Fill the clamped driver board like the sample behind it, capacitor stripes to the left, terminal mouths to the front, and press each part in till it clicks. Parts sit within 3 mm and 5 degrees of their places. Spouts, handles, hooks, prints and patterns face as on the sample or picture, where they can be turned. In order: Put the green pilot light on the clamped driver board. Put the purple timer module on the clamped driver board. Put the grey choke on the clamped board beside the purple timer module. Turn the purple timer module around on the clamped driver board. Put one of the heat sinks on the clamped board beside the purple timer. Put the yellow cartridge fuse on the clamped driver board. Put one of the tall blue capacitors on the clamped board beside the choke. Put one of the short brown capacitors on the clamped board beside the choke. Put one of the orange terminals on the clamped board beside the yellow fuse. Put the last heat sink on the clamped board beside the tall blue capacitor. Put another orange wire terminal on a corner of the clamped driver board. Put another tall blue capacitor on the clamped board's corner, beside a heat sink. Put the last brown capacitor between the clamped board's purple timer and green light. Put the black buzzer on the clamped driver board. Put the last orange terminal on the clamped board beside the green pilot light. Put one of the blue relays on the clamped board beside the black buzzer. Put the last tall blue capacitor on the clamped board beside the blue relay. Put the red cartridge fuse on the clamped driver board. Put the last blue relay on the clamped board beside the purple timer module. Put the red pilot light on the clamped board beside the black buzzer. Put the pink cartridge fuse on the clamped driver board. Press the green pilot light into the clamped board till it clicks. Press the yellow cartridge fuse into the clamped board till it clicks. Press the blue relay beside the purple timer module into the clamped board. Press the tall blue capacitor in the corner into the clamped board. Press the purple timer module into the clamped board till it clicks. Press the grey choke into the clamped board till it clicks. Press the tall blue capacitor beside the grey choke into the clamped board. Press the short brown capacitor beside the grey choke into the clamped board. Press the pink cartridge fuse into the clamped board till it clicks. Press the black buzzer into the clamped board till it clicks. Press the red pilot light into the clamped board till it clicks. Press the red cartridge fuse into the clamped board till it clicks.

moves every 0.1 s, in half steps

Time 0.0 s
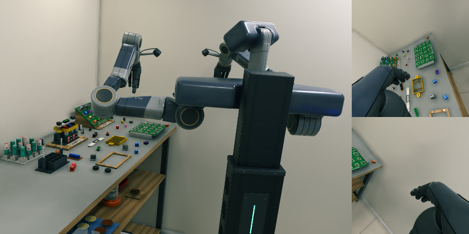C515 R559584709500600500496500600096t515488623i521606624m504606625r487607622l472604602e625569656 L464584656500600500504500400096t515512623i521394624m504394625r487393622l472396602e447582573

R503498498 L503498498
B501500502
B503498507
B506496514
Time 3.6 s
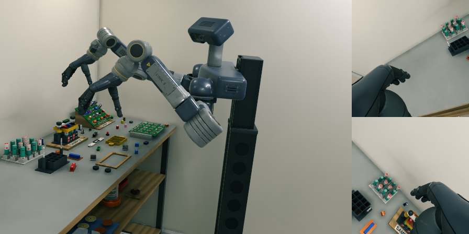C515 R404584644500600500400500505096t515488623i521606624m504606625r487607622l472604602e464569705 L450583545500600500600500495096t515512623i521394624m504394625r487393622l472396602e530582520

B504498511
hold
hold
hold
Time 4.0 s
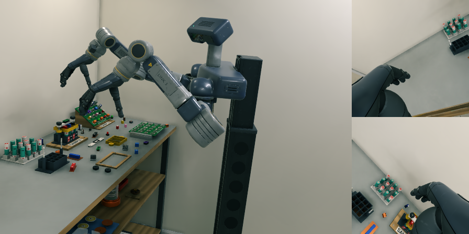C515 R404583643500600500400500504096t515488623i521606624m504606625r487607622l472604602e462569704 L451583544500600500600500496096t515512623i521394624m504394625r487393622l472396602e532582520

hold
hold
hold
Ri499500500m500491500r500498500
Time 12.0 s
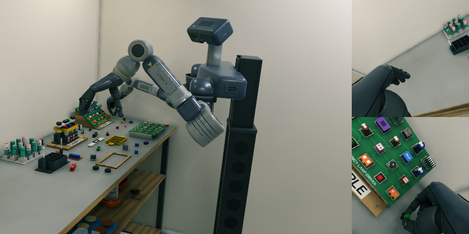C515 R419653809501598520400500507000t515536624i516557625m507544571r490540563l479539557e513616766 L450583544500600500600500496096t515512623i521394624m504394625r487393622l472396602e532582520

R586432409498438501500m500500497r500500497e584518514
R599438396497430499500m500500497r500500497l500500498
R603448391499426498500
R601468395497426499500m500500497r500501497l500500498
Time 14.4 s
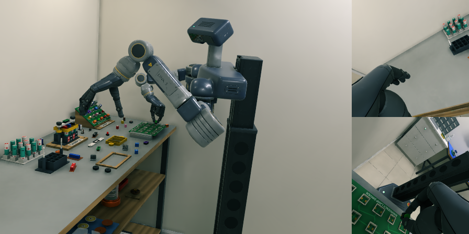C515 R486644745495598481596500472000t515536624i516557625m507545562r490543556l478542550e533578775 L450583544500600500600500496096t515512623i521394624m504394625r487393622l472396602e532582520

R501504502
hold
hold
R500508500495496496500
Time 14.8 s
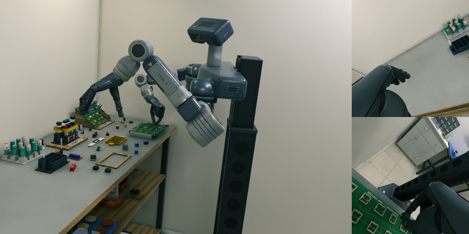C515 R486645745495598481596500472000t515536624i516557625m507545562r490543556l478542550e533579775 L450583544500600500600500496096t515512623i521394624m504394625r487393622l472396602e532582520

R498520501492492491500e469504499
R498526501493494492500e471496498
R501526502e480496498
R503524501e493504500
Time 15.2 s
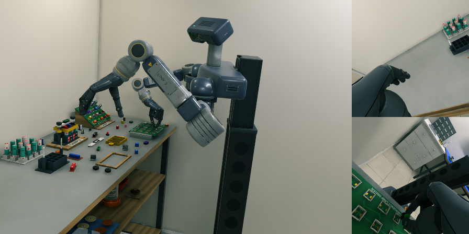C515 R486650745500597477597494476000t515536624i516557625m507545562r490543556l478542550e528579775 L450583544500600500600500496096t515512623i521394624m504394625r487393622l472396602e532582520

R503522501e496510500
R503516501
R502512499
R502510499
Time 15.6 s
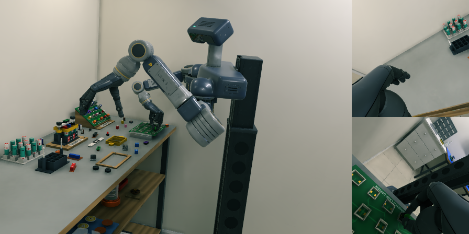C515 R486654745500597477597494476000t515536624i516557625m507545562r490543556l478542550e528581775 L451583544500600500600500496096t515512623i521394624m504394625r487393622l472396602e532582520

R502508499
hold
hold
Rt500506498i501492497
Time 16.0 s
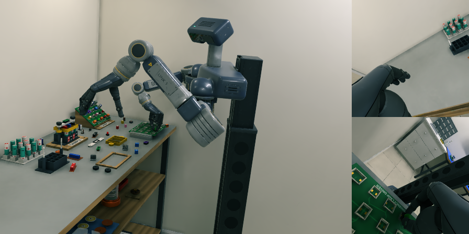C515 R486655745500597477597494476000t515536624i516557625m507545562r490543556l478542550e528581775 L451583544500600500600500496096t515512623i521394624m504394625r487393622l472396602e532582520

R501498502t500502499i500497499
Rt500499500i500501500
Rt500498500i499502500
Rt500497500i499503500
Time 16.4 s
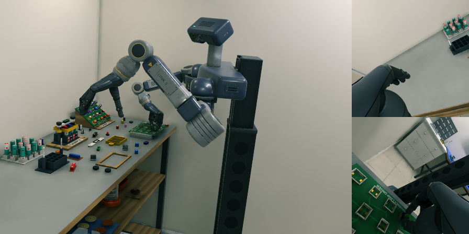C515 R486654745500597477597494476003t515534624i516558625m507545562r490543556l478542550e528581775 L450583544500600500600500496096t515512623i521394624m504394625r487393622l472396602e532582520

R502498499t500496500i499504500
R502490496500504500500t500488500i499512500m500499505r500500503l500499503
R501480495502508499500t500490500i499511500m500499504r500499504
R498484485504524500500i500508500m500499508r500498507l501498506
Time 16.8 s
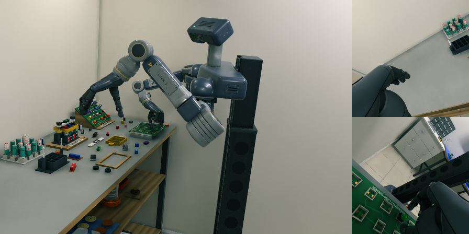C515 R486652744499598478596494471018t515524624i515570625m507544566r490542559l478541553e528580775 L450583544500600500600500496096t515512623i521394624m504394625r487393622l472396602e532582520

R496492472504542500500m499500505r500499503l500499503e522494501
R495496459506556499500m499500506r500500502l501498503e526496501
R492498451508566498500m500499503r500500502l501499503e531498501
R490500448507572496500t501499501m500500502e532498500
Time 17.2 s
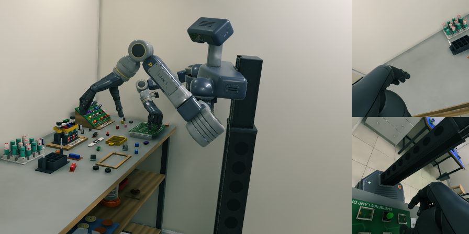C515 R484651735492599485574496433020t514522624i515572625m506543573r490541563l479538558e534580775 L450583544500600500600500496096t515512623i521394624m504394625r487393622l472396602e532582520

R489500446507574496500m500500502r500500502e538496498
R489498446508574493500r500500502l500501501e536494498
R487498445506572494500e533490497
R487498445505572493500l500500501e528482496
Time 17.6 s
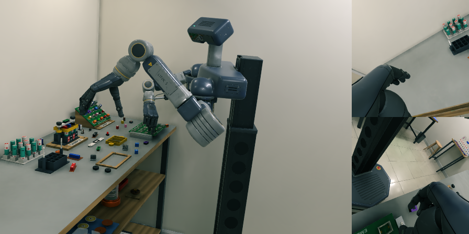C515 R481651724492600495527498404021t515522625i515572625m506543574r490541565l479539559e541578775 L450583544500600500600500496096t515512623i521394624m504394625r487393622l472396602e532582520

R488500447502574492500r500499501e525478495
R488500447502574492500e519472493
R487502450502570492500e505464493
R490512459500560493500e494468494
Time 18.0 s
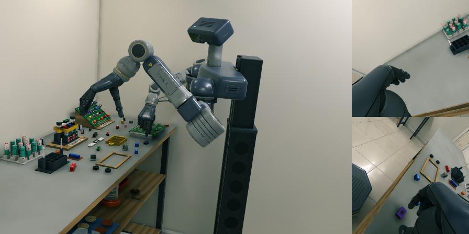C515 R478652713498600500475500403021t515522625i515572625m506543574r490540566l479539560e544571773 L451583544500600500600500496096t515512623i521394624m504394625r487393622l472396602e532582520

R494524469500546496500e485474497
R497528483499528498500
R500524493500512500500
R502514499
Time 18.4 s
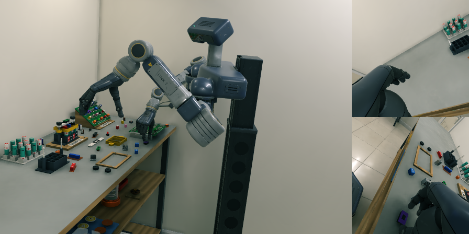C515 R477657709500600500457500409021t515522625i515572625m506543574r490540566l479539560e540568773 L450583544500600500600500496096t515512623i521394624m504394625r487393622l472396602e532582520

hold
hold
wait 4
R501502502
hold
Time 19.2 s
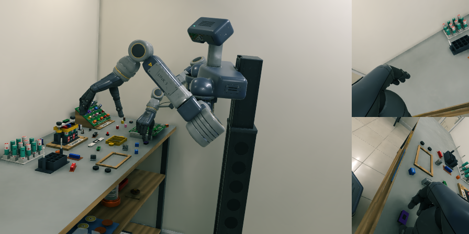C515 R477658709500600500458500409021t515522625i515572625m506543574r490540566l479539560e540569773 L450583544500600500600500496096t515512623i521394624m504394625r487393622l472396602e532582520

R500500500
hold
hold
R502504499500502500500
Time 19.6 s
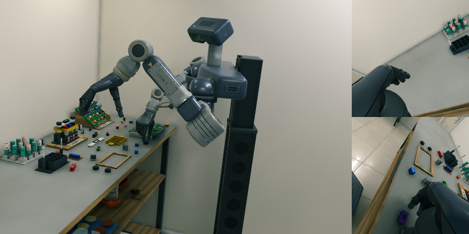C515 R477658709500600500458500409021t515522625i515572625m506543574r490540566l479539560e540569773 L450583544500600500600500496096t515512623i521394624m504394625r487393622l472396602e532582520

R500510496
R500512496
R502514499
R503510501
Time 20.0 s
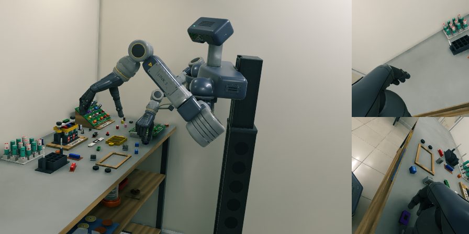C515 R477661709500600500457500410021t515522625i515572625m506543574r490540566l479539560e538570774 L450583544500600500600500496096t515512623i521394624m504394625r487393622l472396602e532582520

R501506502
hold
R502502499
hold
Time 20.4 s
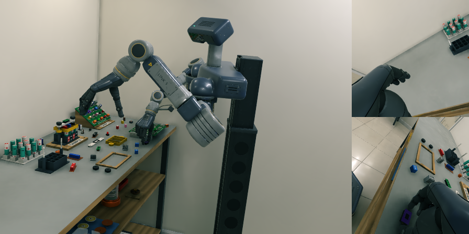C515 R476662709500600500457500410021t515522625i515572625m506543574r490540566l479539560e538571774 L451583544500600500600500496096t515512623i521394624m504394625r487393622l472396602e532582520

hold
Rt500505500i500496500
R503500501t500506500i500495500
Rt500506500i500495500
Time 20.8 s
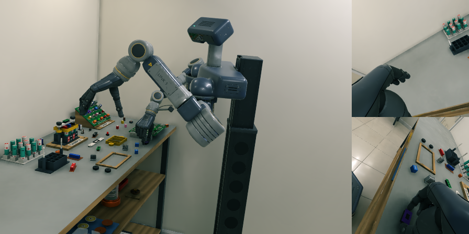C515 R477662709500600500457500410014t515526625i515568626m506543574r490540566l479539560e538571774 L450583544500600500600500496096t515512623i521394624m504394625r487393622l472396602e532582520

Rt500506500i500495500
Rt500505500i500495500
Rt500502499i500498499
R501494502t500506498i501494498m500500499r500500499l500500499
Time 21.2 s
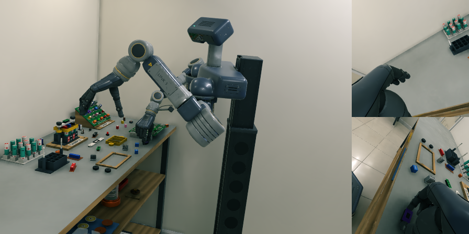C515 R477662709500600500457500410011t515528625i515566625m506543574r490540566l479539560e538571774 L450583544500600500600500496096t515512623i521394624m504394625r487393622l472396602e532582520

R500484507t500510497i501490497m500500497r500500497l501500497
R497466527500498500500t500511497i501490497e528488496
R492450551500494500500i501490497m500500497r500500497l501501497e543490494
R486450580500490500500t501510497m500500497r500500497l501500497e544504495
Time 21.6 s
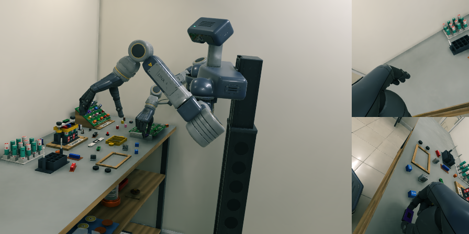C515 R475654717500600500460500408009t515530624i515564625m506543571r490540562l479539556e543569773 L451583544500600500600500496096t515512623i521394624m504394625r487393622l472396602e532582520

R481462603500486500500i501491498m500500497r500500497l500500498e532516500
R478480617498486501500m500500497r500500497l500500498e511524503
R478494617500486500500e490526506
R481502599500488500500m500500497r500501497l500501498e481522507
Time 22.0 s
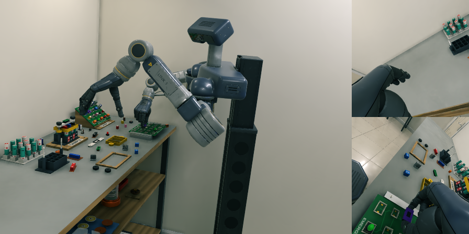C515 R470650741500600499469499405008t515531624i515565625m506543567r490540559l479539554e547574773 L450583544500600500600500496096t515512623i521394624m504394625r487393622l472396602e531582520

R488506574500490500500
R495512542502494499500i502490497m500500497l500501498
R498516517r499501499
R501512506
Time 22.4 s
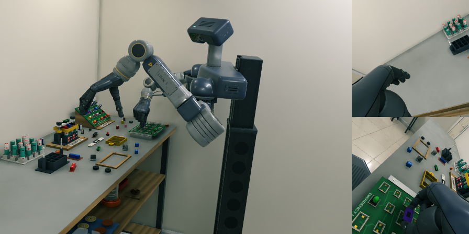C515 R468653749500600499473500404008t515530624i516565625m506543564r490541557l479541552e544578774 L450583544500600500600500496096t515512623i521394624m504394625r487393622l472396602e532582520

R501504502m500501499r500501499l500501499
hold
hold
Rt502509498m500501499r499502499
hold
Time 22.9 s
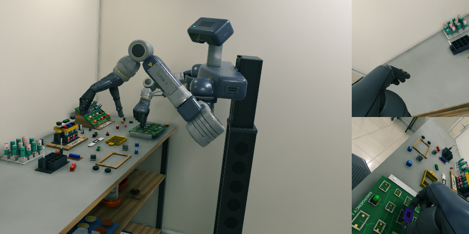C515 R468653749500600500473500404009t515530624i516564625m506545563r490542556l478541551e544578774 L450583544500600500600500496096t515512623i521394624m504394625r487393622l472396602e532582520

R501500502499502491500
R499502503500506477500
R497506502500508472500e445484502
R498506501501506478500
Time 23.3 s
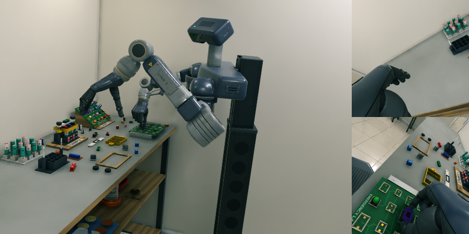C515 R468654750513599499470504405010t516530624i516564625m506545563r490543556l478542551e537576775 L450583544500600500600500496096t515512623i521394624m504394625r487393622l472396602e532582520

R501506502500502488500
R503508501
R504508500500500500500
R502506499
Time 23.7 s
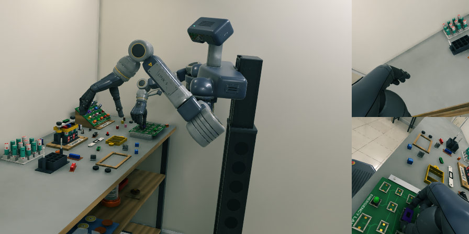C515 R468655750519598499469505405010t516530624i516564625m506545563r489543556l478542551e535576775 L451583544500600500600500496096t515512623i521394624m504394625r487393622l472396602e532582520

hold
hold
hold
R504500502t501511497i501493498
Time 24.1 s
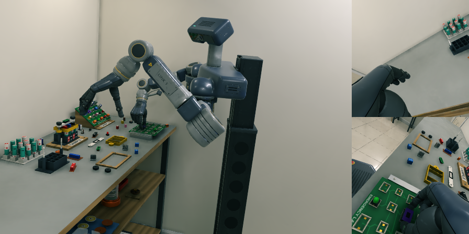C515 R468655750518598499469505405010t516529624i516563624m506545563r489543556l478542551e534577775 L451583544500600500600500496096t515512623i521394624m504394625r487393622l472396602e532582520

R504496502
R503490501
R502486499
R502488499
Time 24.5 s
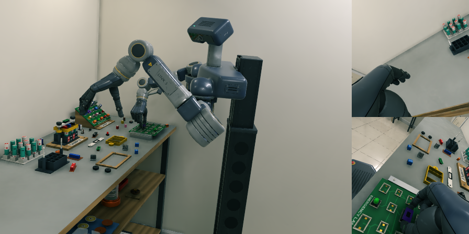C515 R469653750519598500469506405010t516530624i516564625m506545563r489543556l478542551e535576775 L450583544500600500600500496096t515512623i521394624m504394625r487393622l472396602e532582520

hold
hold
hold
R500506500500496500500
R500510500500492500500
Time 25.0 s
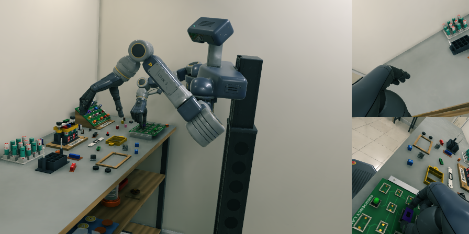C515 R468654750519598500471505404010t516530624i516564625m506545563r489543556l478542551e535576775 L451583544500600500600500496096t515512623i521394624m504394625r487393622l472396602e532582520

R500512500
R500510500
R502506499501498502500
R503506501
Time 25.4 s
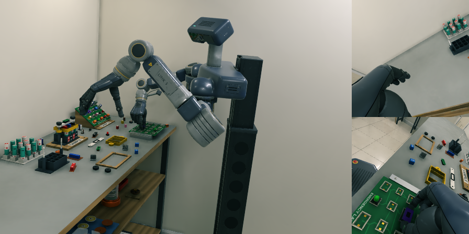C515 R468655750518598501473505404010t516530624i516564624m506545563r489543556l478542551e534577775 L451583544500600500600500496096t515512623i521394624m504394625r487393622l472396602e532582520

hold
hold
Re501516502
R503506501e514542504
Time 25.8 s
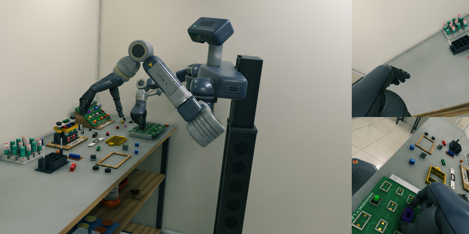C515 R468655750518598500473505404010t516530624i516564624m506545563r489543556l478542551e534579775 L451583544500600500600500496096t515512623i521394624m504394625r487393622l472396602e532582520

Re515570503
Re516582500 Le500500500
Re516602495
Re510594490
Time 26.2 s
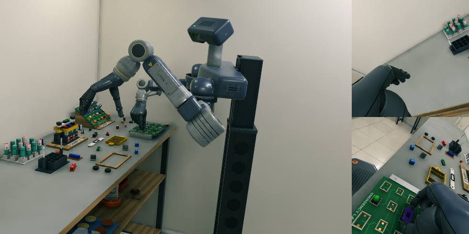C515 R468655750518598500473505404010t516530624i516564624m506545563r489543556l478542551e538594775 L451583544500600500600500496096t515512623i521394624m504394625r487393622l472396602e532582520

Re501584486
Re498584480
Re490582476
Re486580471
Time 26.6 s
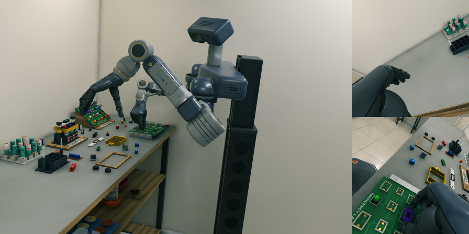C515 R468655750517598500473505404010t516530624i516564624m506545563r489543556l478542551e538612771 L451583544500600500600500496096t515512623i521394624m504394625r487393622l472396602e532582520

Re481576467
Rt500510498i500493499e477572465
Rt500504499i500497500e480552470
Rt500499500i500501500e487530482
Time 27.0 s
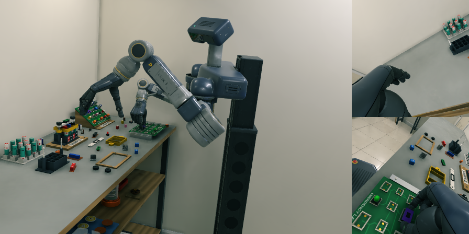C515 R468655750517598500473505404011t516529624i516564624m506545562r489543556l478542551e534626764 L451583544500600500600500496096t515512623i521394624m504394625r487393622l472396602e532582520

R501504502t500499500i500502500
Rt500498500i500504500
Rt500497500i500505501
Ri500505501
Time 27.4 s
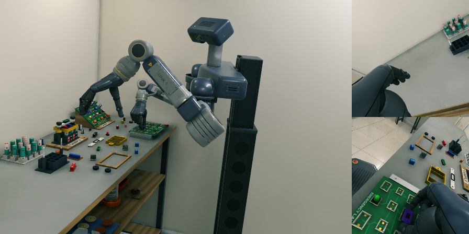C515 R468655750518598500473505404015t516525625i516565624m506545563r489543556l478542551e533627764 L451583544500600500600500496096t515512623i521394624m504394625r487393622l472396602e532582520

R501494502502502499500i500506501
R500482504500506500500i500507501
R496472516501518502500t500498500i499502501m500499503r500498502l500499502
R490470531500536504500m500498507r500499504l500499503
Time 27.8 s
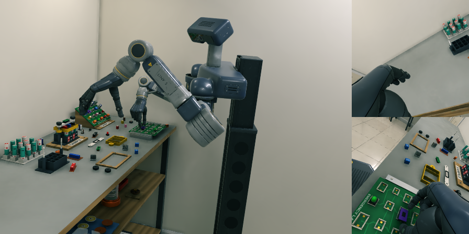C515 R467651752517599499463506407019t515524625i515571625m506544564r490542557l478541552e533626764 L450583544500600500600500496096t515512623i521394624m504394625r487393622l472396602e532582520

R483480547500554504500t500498500i499500500m500498507r500498507l501497504
R476492562501566506500i500501500m500500507l501499505
R472498572504572507500m500500502r500500504
R473500573504574507500m500500502r500500502l500501503e526508494
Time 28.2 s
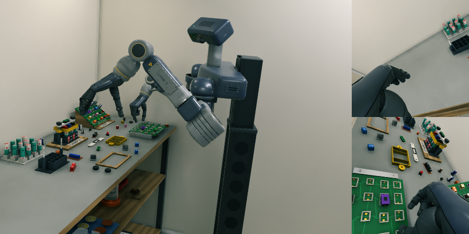C515 R461649766511599493423504436020t515522624i515571625m506543571r490541563l478539557e538628763 L451583544500600500600500496096t515512623i521394624m504394625r487393622l472396602e532582520

R472500572506576506500m500500502r500500502l500500502e524508493
R472500572507576505500e517508493
R470500571508574507500m500501502r500500501l501500501e509508492
R470500571507574505500r500499501l501500501e504508495
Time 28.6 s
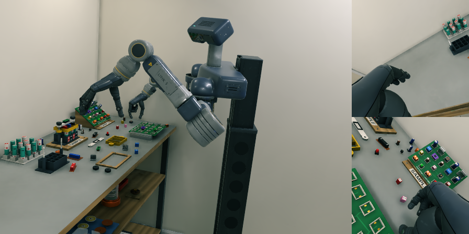C515 R454650782503600493401502488020t515522624i515571625m507544574r490541565l479539559e542629762 L451583544500600500600500496096t515512623i521394624m504394625r487393622l472396602e532582520

R471500570509574504500e496504498
R470502568510574501500e488502500
R475516556510566501500e485506497
R478534543507554500500e486514492
